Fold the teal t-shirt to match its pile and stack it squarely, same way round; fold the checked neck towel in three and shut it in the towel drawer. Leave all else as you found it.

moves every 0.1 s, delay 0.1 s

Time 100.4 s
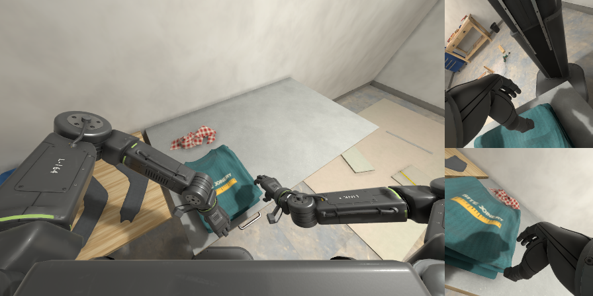C552 R541643308490598516463481591055t512505604i517574605m503573605r490573603l477575592e620571271 L494643278489598516433481572056t513495605i517427606m503427605r490426602l477425591e422564307 E500552

R513462508493499495500 L485462491495482493500
R509475506 L488476492
R504487502
hold
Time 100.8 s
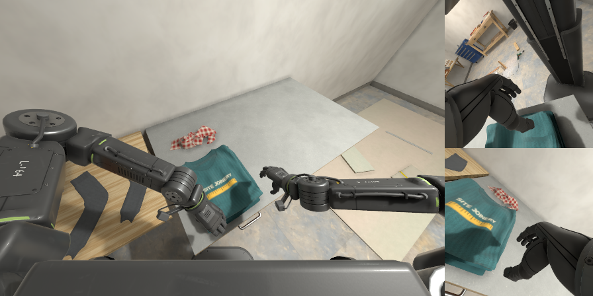C552 R545632311494599509462489592055t512505604i517574605m503573605r490573603l477575592e624561269 L491632276494599510421490560056t513495605i517427606m503427605r490426602l477425591e410558302 E500552

L500499499499499500500
hold
hold
hold
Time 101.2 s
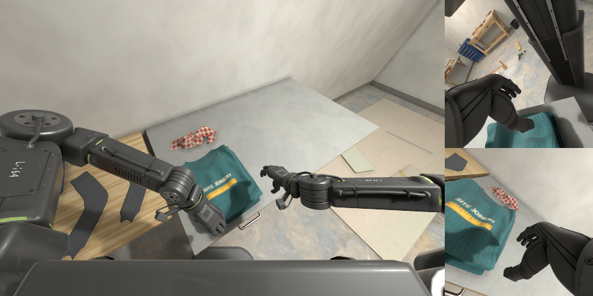C552 R545632311494599509462490592055t512505604i517574605m503573605r490573603l477575592e624561268 L490632275494599509420490559056t513495605i517427606m503427605r490426602l477425591e408558301 E500552

hold
hold
R499500499
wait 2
R501496501 L496496505500496500500
R503493504499501500500 L493492511499491499500
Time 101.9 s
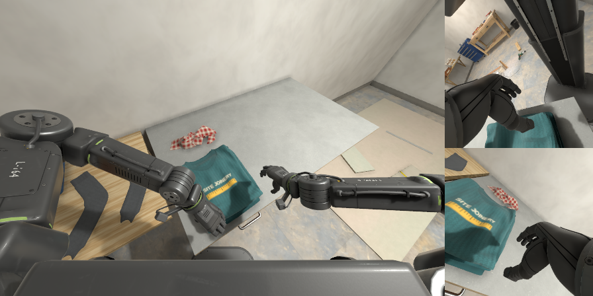C552 R545632311495599509462490592055t512505604i517574605m503573605r490573603l477575592e624561268 L490632275494599509420490559056t513495605i517427606m503427605r490426602l477425591e408558301 E500552

R507488509498501499500 L488486520499485498500
R510485513497501498500 L484483527498480497500
R512483515497501498500 L481481533498476497500
R513482515497501498500e502484497 L479480537498475497500
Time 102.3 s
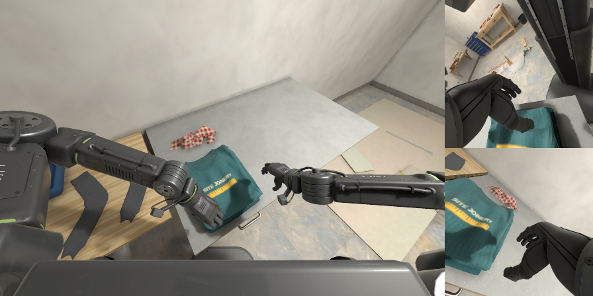C552 R547629313495600507462492592055t512505604i517573605m503573605r490573603l477575592e624559267 L487628280495600507413492548056t513495605i517427606m503427605r490426602l477425591e402556297 E500552

R513482515497501498500 L478481538498474497500
R513483515497502498500 L478481540498475497500
R512483516497502498500 L477483540498475497500
R511484515 L477485542499475498500
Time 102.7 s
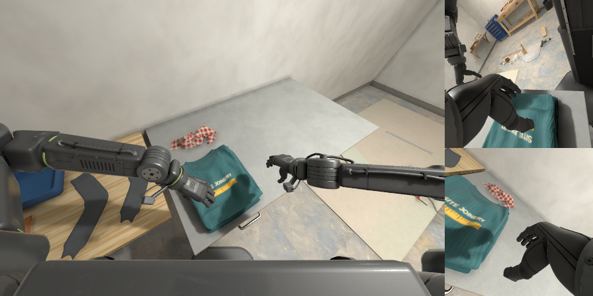C552 R551624318498600504463496593055t512505604i517573605m503573605r490573603l477575592e625554266 L481623292497600503403496523056t513495605i517427606m503427605r490426602l477425591e392552287 E500552

R510484516498501498500e501495499 L476487542499476498500e485493480
R509485515 L475489544499476498500
R509486515499501499500 L474492545499477499500
R509486514499501499500e498489502 L474494545500477499500
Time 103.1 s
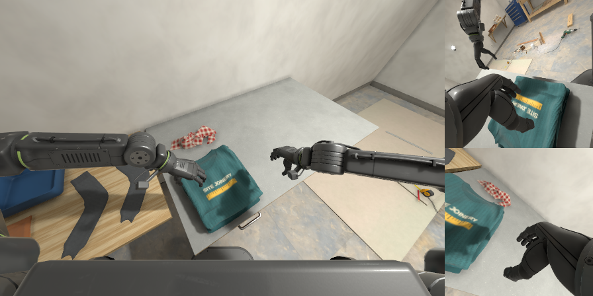C552 R555619323499600501465499594055t512505604i517574605m503573605r490573603l477575592e626552265 L474618306499600501400499496056t513495605i517427606m503427605r490426602l477425591e386551280 E500552

R508487514 L474496546500477499500
R507487514500501500500 L473498547500477499500
R506488514500501500500 L472499549500478500500
R506489514 L471500550500478500500e502497503
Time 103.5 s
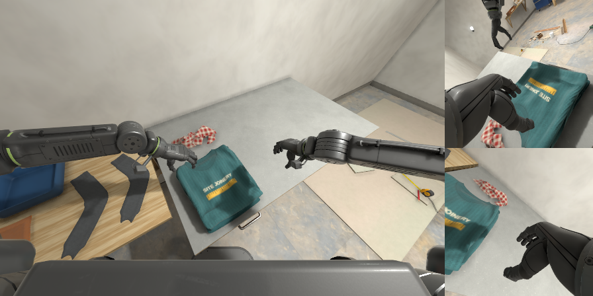C552 R557615327500600500465500594055t512505604i517574605m503573605r490573603l477575592e625549266 L467617319500600500403500475056t513495605i517427606m503427605r490426602l477425591e384550277 E500552

R506489514 L471500551501478500500
R506489514500501500500 L471501552501478500500
R506490513 L470501554501479500500
R505490514501502500500 L469502555500479500500
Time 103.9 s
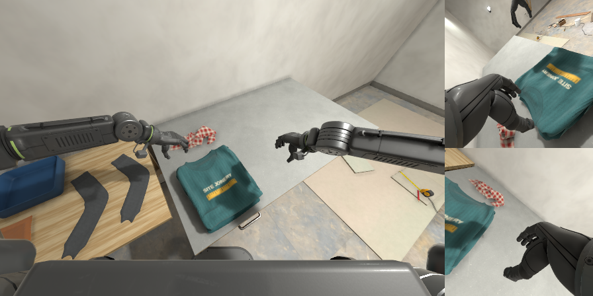C552 R559612333500600500466500594055t512505604i517574605m503573605r490573603l477575592e625547267 L457617337501600499414501450056t513495605i517427606m503427605r490426602l477425591e385550278 E500552

R504490514 L468503556500480501500
R504490514e498496505 L467503557501480501500e515501520
R503491513 L467504558501480501500e518502522
R503492513500501500500 L466505560501480501500e521504525
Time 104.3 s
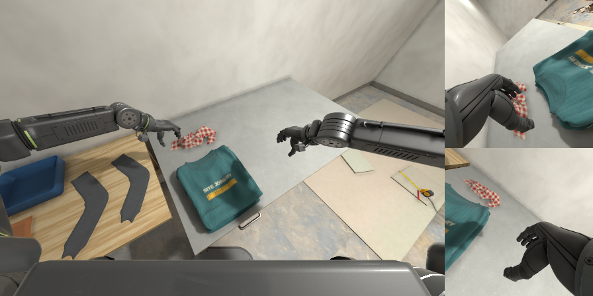C552 R560610337500600500468500595055t512505604i517574605m503573605r490573603l477575592e624546268 L448618352501600499425500434056t513495605i517427606m503427605r490426602l477425591e388551282 E500552

R502493513 L465507561501480501500e526509529
R502493513 L466508561501481501500
R501494511 L470508553501484501500
R500495509 L476507542501487501500
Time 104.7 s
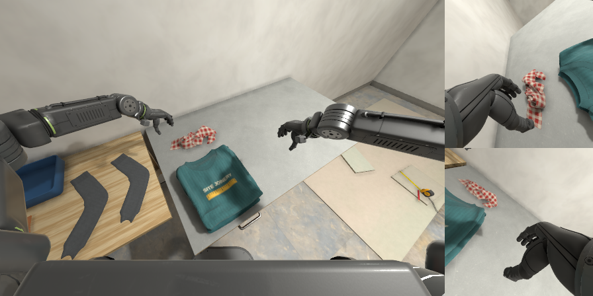C552 R561606342500600500469500595055t512505604i517574605m503573605r490573603l477575592e623545270 L436620374501600499443500418056t513495605i517427606m503427605r490426602l477425591e395553290 E500552

R500496505 L485504526
L493502513
L498501504
hold
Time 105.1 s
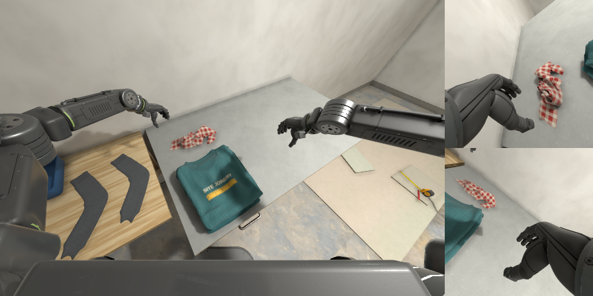C552 R562605344500600500469500595055t512505604i517574605m503573605r490573603l477575592e623544271 L430622384501600499453500412056t513495605i517427606m503427605r490426602l477425591e401556295 E500552

hold
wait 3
L501499498
L501498498
hold
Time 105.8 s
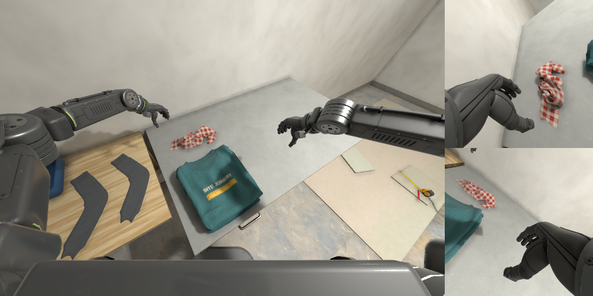C552 R562605344500600500469500595055t512505604i517574605m503573605r490573603l477575592e623544271 L430622385500600500453500412056t513495605i517427606m503427605r490426602l477425591e402556296 E500552

hold
hold
R500500499
R500504499e498502503 L500503498e502503502
R500510499e498509503 L500510498e502510502
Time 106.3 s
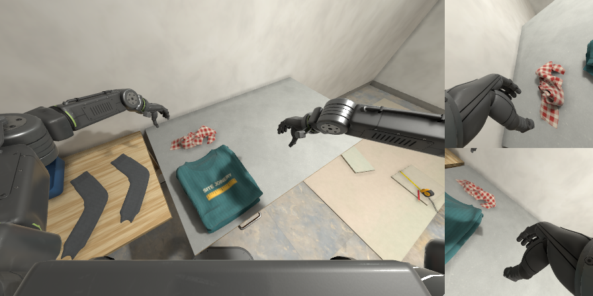C552 R562605344500600500469500595055t512505604i517574605m503573605r490573603l477575592e623544271 L430622385500600500453500412056t513495605i517427606m503427605r490426602l477425591e402556296 E500552

R500519499e498517503 L500520499e503520502
R500528499e498525503 L500528499e503528502
R500534499e498530503 L501534499e503533502
R500534498e499532503 L501534499e502534502
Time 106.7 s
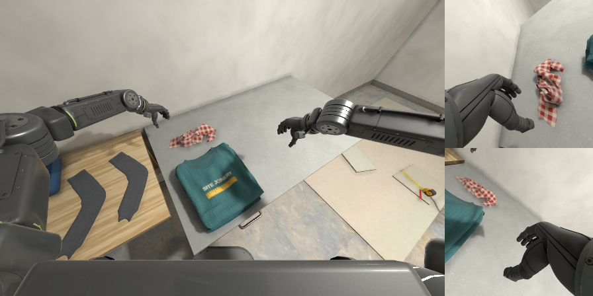C552 R562606345500600500469500595055t512505604i517574605m503573605r490573603l477575592e622543271 L430622385500600500453500412056t513495605i517427606m503427605r490426602l477425591e402555296 E500552

R499533498e499532503 L500532498e502533502
R499526498e499528502 L500526498e501529501
R500527498e499528502 L500526498e501529501
R500527499e499528502 L500527498e501530501
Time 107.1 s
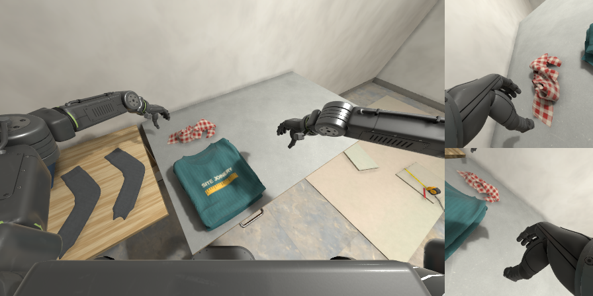C552 R561607344500600500469500595055t512505604i517574605m503573605r490573603l477575592e622543271 L430623385500600500453500412056t513495605i517427606m503427605r490426602l477425591e402556296 E500552

R500529499e499530502 L500529499e502531502
R500526499e499529502 L500526499e501529501
R500520499e499525501 L500520499e501525501
Re499516501
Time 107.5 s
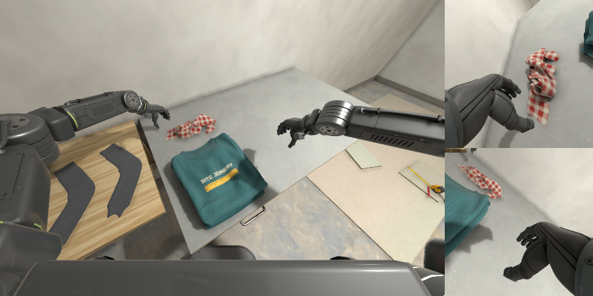C552 R562607344500600500469500595055t512505604i517574605m503573605r490573603l477575592e622543271 L430623385500600500453500412056t513495605i517427606m503427605r490426602l477425591e402555296 E500552

hold
hold
hold
L500502499i500499500l500501500
L501511502500502500500t500495500i500504500m500505501r500505500l500506500
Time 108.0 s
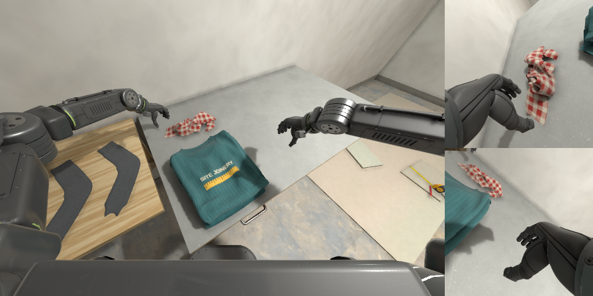C552 R562605344500600500469500595055t512505604i517574605m503573605r490573603l477575592e622544271 L430621385500600500453500412056t513495605i517427606m503427605r490426602l477425591e402556296 E500552

L501521505500505500500i500504500
L502530507500507501500m500505500r500505500
L501534508501508501500t500499500i500499500m500501500l500501500
L502535508501508501500t500492499i500504499m500502499
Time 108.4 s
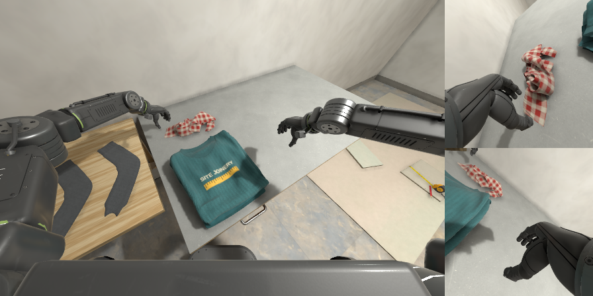C552 R562605344500600500469500595055t512505604i517574605m503573605r490573603l477575592e622544271 L430626387500600500450500414047t513490605i517430606m503431606r490431602l477430591e405560298 E500552

L502534508501508500500t500499500i500502500m500501500
L501531504t500495500i500503500m500502500
L501528501t500502500i500501500m501500500
L500523499
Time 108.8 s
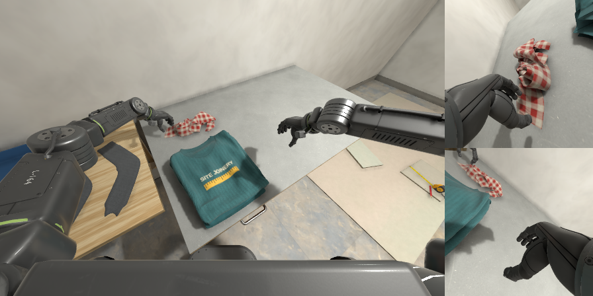C552 R562605344500600500469500595055t512505604i517574605m503573605r490573603l477575592e622544271 L431637390500600500442500418042t513487604i517432605m503433605r490432602l477431591e414570301 E500552

L500518498m500499500
L500513498
L500509498
hold
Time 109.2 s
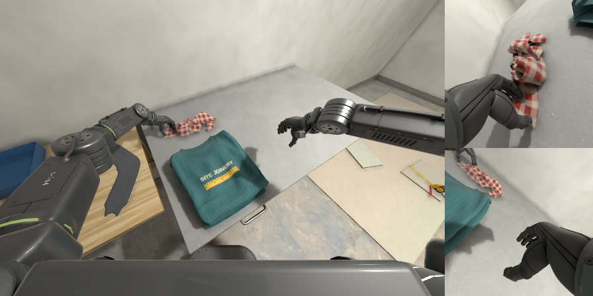C552 R562605344500600500469500595055t512505604i517574605m503573605r490573603l477575592e622544271 L431644390500600500442500419043t513488604i517433605m503433605r490432602l477431591e419575302 E500552

L500503498
Li500499500
hold
hold
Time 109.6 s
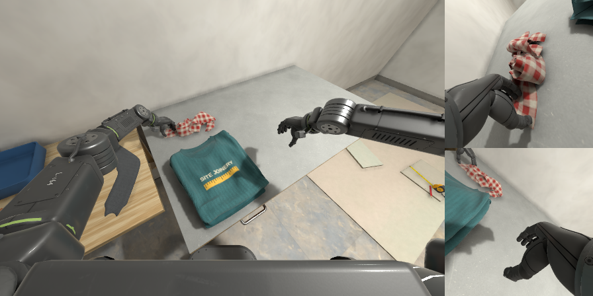C552 R562605344500600500469500595055t512505604i517574605m503573605r490573603l477575592e622544271 L431645390500600501442501419043t513488604i517433605m503433605r490432602l477431591e420576303 E500552

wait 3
Li501499501
hold
hold
L500502498t500497500i500502500m500503500r500503500l500504500
L500503498t500495500i500505500m500505500r500505500l500506500
Lr500505500l500506500
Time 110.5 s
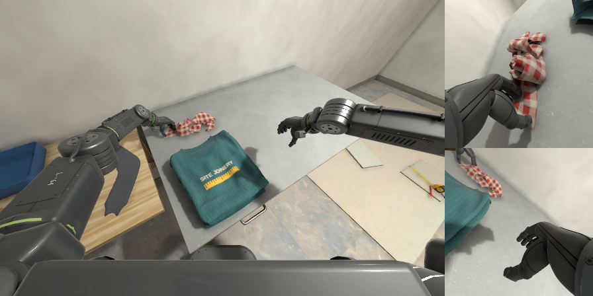C552 R562605345500600500469500595055t512505604i517574605m503573605r490573603l477575592e622544272 L430645390500600501442501419042t513488604i518434606m503433605r490433602l477432591e420576303 E500552

L500504497t500496500i500505500m500505500r500505500l500506500
Lt500496500i500506500m500505500r500506500l500506500
Lm500505500r500506500l500505500
Lt500496500i500506500m500505500r500506500l500505500
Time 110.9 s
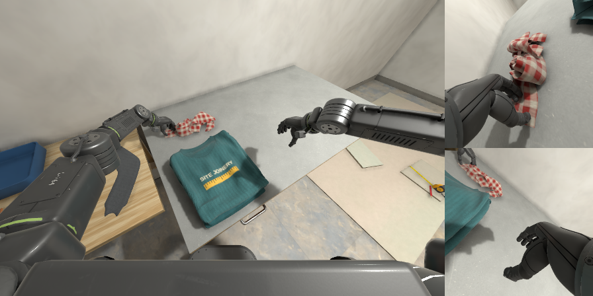C552 R561605345500600500469500595055t512505604i517574605m503573605r490573603l477575592e622544272 L431645391500600501442501419031t513482604i518436606m503440605r490441603l477441591e421576303 E500552

Lt500496500i500501500m500505500r500506500l500505500
Lt500496500m500505500r500506500l500505500
Lt500496500m500505500r500506500l500505500
Lt500496500m500505500r500506500l500505500
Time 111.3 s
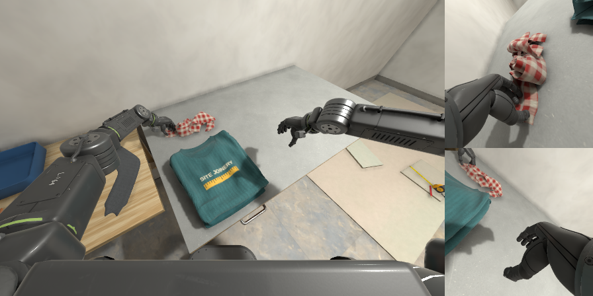C552 R561605345500600500469500595055t512505604i517574605m503573605r490573603l477575592e622544272 L431645391500600501442501419024t513478604i518437606m503445605r490449603l477447592e421576303 E500552

Lt500496500m500506500r500506499l500505500
Lt500496500m500506500r500506499l500505500
Lt499496500m500501500r500506500l500505500
Lt499496500l500505500
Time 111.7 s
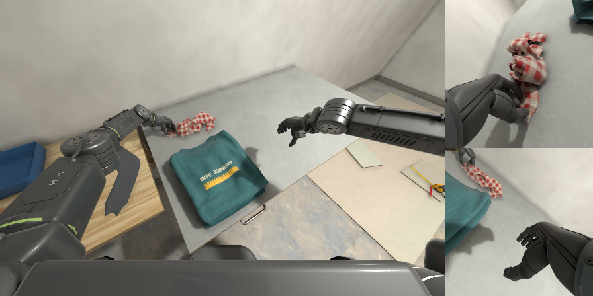C552 R561605345500600500469500595055t512505604i517574605m503573605r490573603l477575592e622544272 L431645391500600501442501419017t513473604i518439605m503449606r490456602l477453592e421576303 E500552

Lt500495500r500505500l500505500
Lt500495500l500504500
Lt500495500
Lt500495500
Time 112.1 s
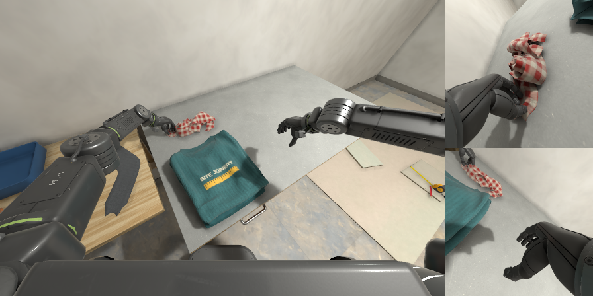C552 R561605345500600500469500595055t512505604i517574605m503573605r490573603l477575592e622544272 L431645391500600501442501419012t513468605i518438605m503448605r490461602l476459592e421576303 E500552

Lt500495500
Lt500495500
Lt500495500
Lt501488495i500507499m500504499r500488500l500490500
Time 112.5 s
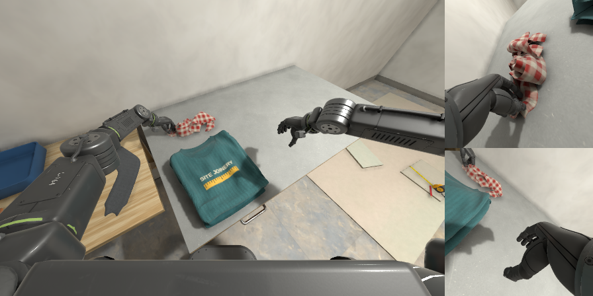C552 R561605345500600500469500595055t512505604i517574605m503573605r490573603l477575592e622544272 L431645391500600501442501419007t512463605i518438605m503449605r490462602l476460592e421576303 E500552

Lt503475488i500515497m500509497r500490500
Lt504469481i499520494m501512495
Lt503477485
Lt503483488i499515495
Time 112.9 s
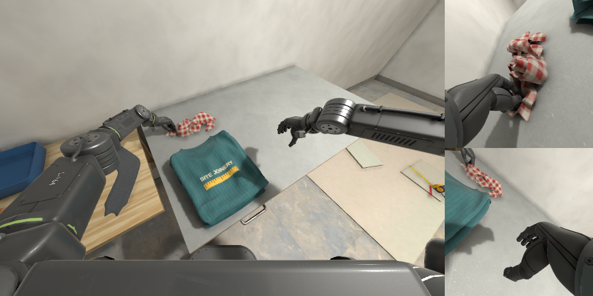C552 R561605345500600500469500595055t512505604i517574605m503573605r490573603l477575592e622544272 L431645391500600501442501419000t513446599i518443604m504455603r490452602l476450592e421576303 E500552

Lt503484489m500505498
L499502497t499514506i500500501m499499502r500503500l500503500
L499497497t499513506i500497501m499501502r500505500l500505500
L499491497m500502502r500505500l501505500
L499483497m500503501r500505500l501505500
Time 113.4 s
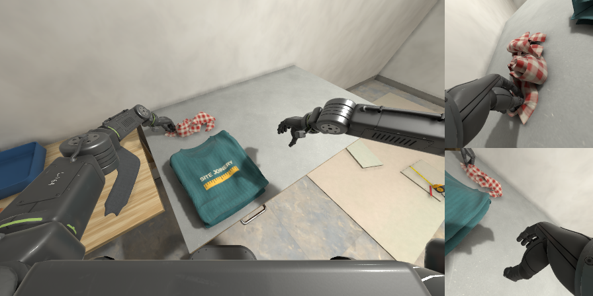C552 R561605345500600500469500595055t512505604i517574605m503573605r490573603l477575592e622544272 L431645390500600501442501419000t514454603i518442605m503457605r490456602l476453592e421576303 E500552

L500474498m500504500r500505500l500505500
L500468497t500495498i500504499m500501499r500497500l500499500e481478499
L501466498t502482491i499511497m501503497r500496500l500496500
L503467498t504472483i499517495m501506496l500496500
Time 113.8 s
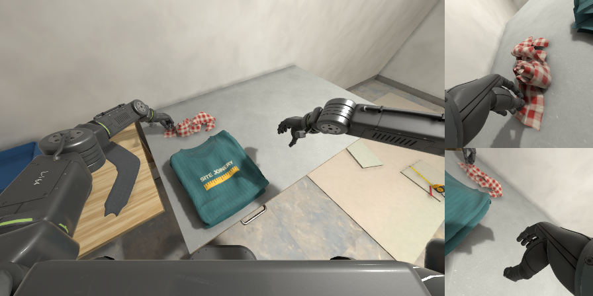C552 R562605344500600500469500595055t512505604i517574605m503573605r490573603l477575592e622544271 L431638390500600501442500419000t514455603i518443605m503460605r489458602l477456592e415572302 E500552

L503476499t503476484i499515495m501507496
Lt503482486
Lt502484487
Lt501485488m499502499
